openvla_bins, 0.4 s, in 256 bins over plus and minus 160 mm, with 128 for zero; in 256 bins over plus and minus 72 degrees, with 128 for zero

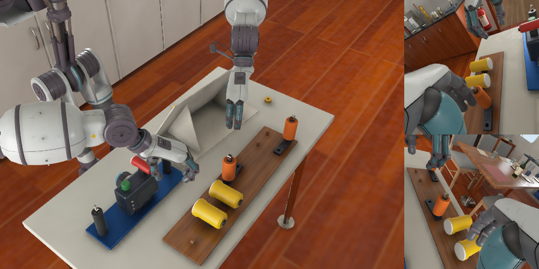R -85 114 1138, 0 70 72, 100 -2 3, 56, tips 21 20 153, 33 96 155, 9 96 154. L 104 -60 1318, 0 71 70, 6 -70 71, 56, tips 21 -20 153, 34 -96 154, 9 -97 154. Base. Camera 1080, 0 -71 -70

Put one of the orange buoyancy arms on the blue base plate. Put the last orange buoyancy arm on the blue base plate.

184 106 164 127 160 160 120 128 128 128 128 128 128 128 128 128 196 119 150 127 95 96 121 128 128 128 128 128 128 128 128 128 128 128 128
